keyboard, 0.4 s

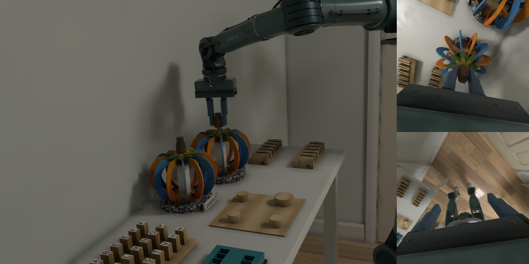R 633 112 1678, 0 100 0, 89 0 46, 110. L 30 349 1334, 1 100 0, -96 1 27, 25. Base. Camera 518, -2 27 96, 100 8 0

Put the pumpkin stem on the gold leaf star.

L> d1 f10 w1 x6
